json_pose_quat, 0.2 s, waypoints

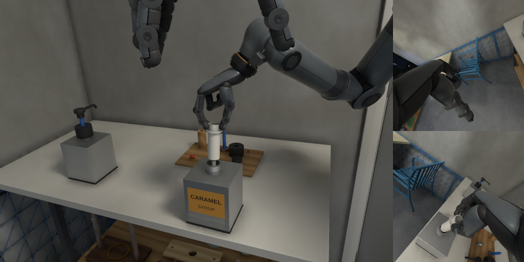R 520 -287 1062, 9 12 -99, 91 -42 3, 21, tips 17 27 123, 25 64 124, 6 65 124, -14 43 57. L 570 87 1291, 0 0 -100, -100 0 0, 96, tips 17 13 122, 29 -106 123, 6 -107 125, -18 -107 121. Base. Camera 620 357 1322, -8 -92 -39, -99 12 -6
{"right": {"position": [0.520, -0.287, 1.062], "rotation": [0.027, -0.841, -0.537, -0.068], "gripper": 0.021, "thumb": [0.017, 0.027, 0.123], "index": [0.025, 0.064, 0.124], "middle": [0.006, 0.065, 0.124], "ring": [-0.014, 0.043, 0.057]}, "left": {"position": [0.570, 0.087, 1.291], "rotation": [0.000, 0.707, -0.707, 0.000], "gripper": 0.096, "thumb": [0.017, 0.013, 0.122], "index": [0.029, -0.106, 0.123], "middle": [0.006, -0.107, 0.125], "ring": [-0.018, -0.107, 0.121]}, "base": [0.000, 0.000, 0.000]}

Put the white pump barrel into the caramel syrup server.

{"right": {"position": [0.519, -0.286, 1.058], "gripper": 0.006, "thumb": [0.017, 0.035, 0.122], "index": [0.025, 0.060, 0.123], "middle": [0.006, 0.060, 0.122], "ring": [-0.013, 0.043, 0.057]}}
